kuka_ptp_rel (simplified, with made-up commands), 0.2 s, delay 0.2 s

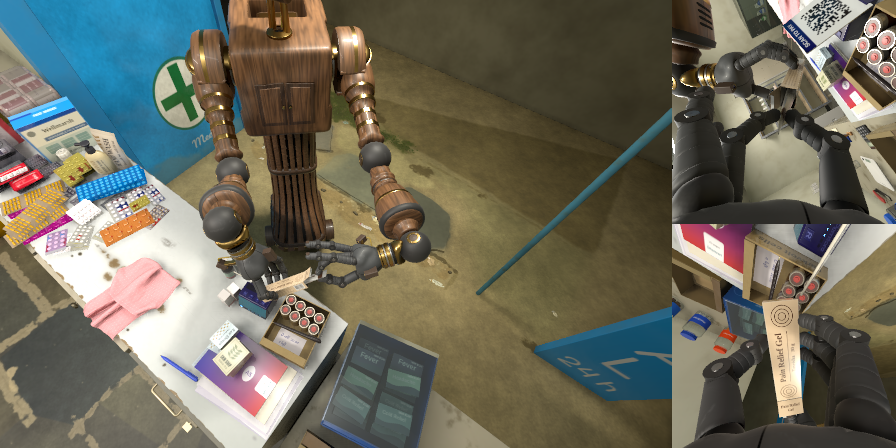R joints 61 -8 64 14 -104 -160, 763 -79 224, 31 34 -89, -95 17 -26, 31, tips 0 -25 145, 23 24 146, 0 23 147, -23 23 146. L joints 68 3 35 -105 92 75, 769 43 280, 7 -96 -28, 45 28 -85, 3, tips 0 10 144, 23 -82 144, 0 -11 146, -23 -82 144. Torso joints 789. Camera 1049 -3 978, -51 12 -85, 15 99 5

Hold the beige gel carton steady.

R: PTP_REL {A1 -0.22, A2 -0.10, A3 0.63, A4 -0.09, A5 -0.33, A6 0.07}
R: GRIP(16.5)
L: PTP_REL {A1 -1.24, A2 0.26, A3 4.44, A4 -1.62, A5 0.53, A6 2.95}
L: GRIP(19.1)
L: SET_thumb({thumb_x 0.0, thumb_y 8.6, thumb_z 0.3})
L: SET_index({index_x 0.0, index_y -6.4, index_z -3.2})
L: SET_middle({middle_x 0.0, middle_y -8.1, middle_z 0.0})
L: SET_ring({ring_x 0.0, ring_y -6.4, ring_z -3.2})
